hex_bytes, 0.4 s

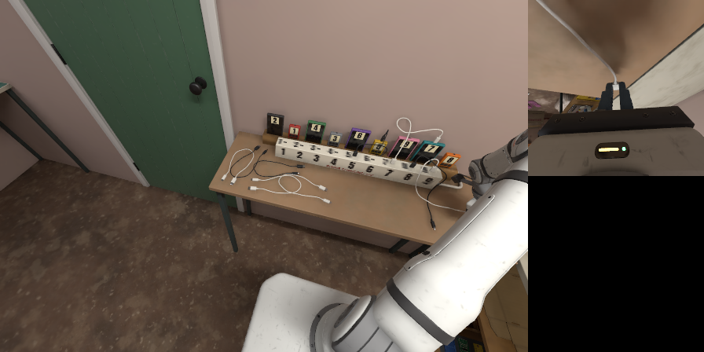R 724 656 330, 45 85 -28, 82 -28 50, 11. Base. Camera 705, 0 78 62, 100 0 0

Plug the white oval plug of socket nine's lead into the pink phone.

8577E361B677B59CCAF24800800800
